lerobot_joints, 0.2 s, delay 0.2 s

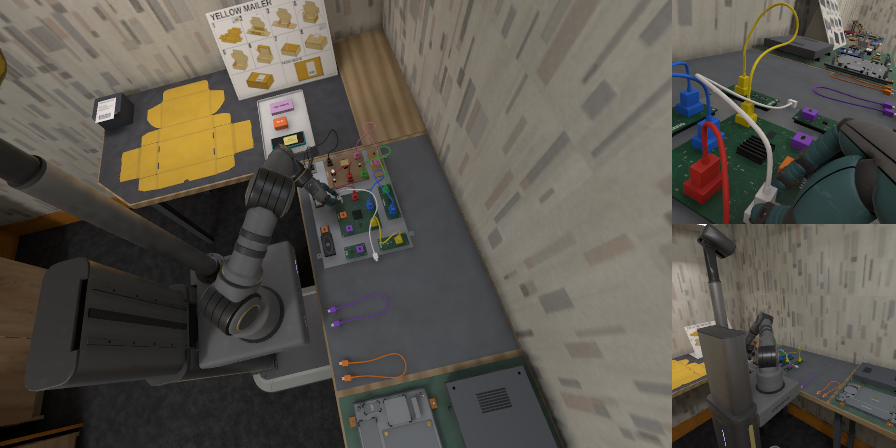R joints -44 56 34 92 112 -93 22, 341 306 38, 58 -2 -81, 9 -99 9, 4, tips 16 27 104, 14 51 107, 6 38 53. Torso joints 531. Base. Camera 342 -165 903, -2 41 -91, 97 -22 -12
{"j1.pos": -43.7, "j2.pos": 55.5, "j3.pos": 33.8, "j4.pos": 92.2, "j5.pos": 112.3, "j6.pos": -92.7, "j7.pos": 22.0, "grip.pos": 5, "thumb_x.pos": 15.9, "thumb_y.pos": 27.2, "thumb_z.pos": 104.1, "index_x.pos": 14.1, "index_y.pos": 50.6, "index_z.pos": 106.6, "middle_x.pos": 5.7, "middle_y.pos": 37.8, "middle_z.pos": 53.0, "t1.pos": 531.1, "forward.pos": 0.0, "left.pos": 0.0, "turn_left.pos": 0.0}

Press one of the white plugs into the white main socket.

{"j1.pos": -44.2, "j2.pos": 51.6, "j3.pos": 36.0, "j4.pos": 95.3, "j5.pos": 115.0, "j6.pos": -94.8, "j7.pos": 23.1, "grip.pos": 17, "thumb_x.pos": 14.6, "thumb_y.pos": 18.1, "thumb_z.pos": 104.0, "index_x.pos": 13.4, "index_y.pos": 60.4, "index_z.pos": 104.6, "middle_x.pos": 5.7, "middle_y.pos": 36.8, "middle_z.pos": 56.0, "t1.pos": 531.5, "forward.pos": 0.0, "left.pos": 0.0, "turn_left.pos": 0.0}
